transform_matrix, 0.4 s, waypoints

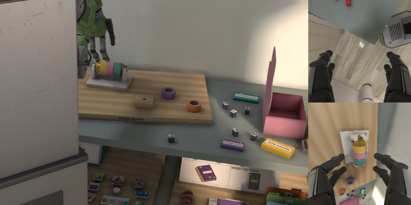R 404 -522 983, 11 -34 -94, 68 -66 31, 71, tips 19 -44 147, 18 43 146, -18 43 146, -18 -43 147. L 527 -25 986, 5 -12 -99, -93 35 -9, 126, tips 18 74 147, 18 -74 147, -18 -74 147, -18 74 147. Base. Camera -1071 347 1707, 70 -53 -48, -57 -82 6
right matrix: 0.722 0.684 0.107 0.404 0.673 -0.659 -0.336 -0.522 -0.159 0.315 -0.936 0.983; gripper: 0.071; thumb: 0.019 -0.044 0.147; index: 0.018 0.043 0.146; middle: -0.018 0.043 0.146; ring: -0.018 -0.043 0.147
left matrix: -0.358 -0.932 0.052 0.527 -0.929 0.350 -0.123 -0.025 0.097 -0.092 -0.991 0.986; gripper: 0.126; thumb: 0.018 0.074 0.147; index: 0.018 -0.074 0.147; middle: -0.018 -0.074 0.147; ring: -0.018 0.074 0.147
base: 0.000 0.000 0.000

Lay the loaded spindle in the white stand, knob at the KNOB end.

right matrix: 0.718 0.681 0.141 0.391 0.686 -0.660 -0.308 -0.513 -0.117 0.318 -0.941 1.007; middle: -0.018 0.044 0.146; ring: -0.018 -0.044 0.147
left matrix: -0.358 -0.932 0.053 0.527 -0.928 0.350 -0.125 -0.025 0.098 -0.094 -0.991 0.986
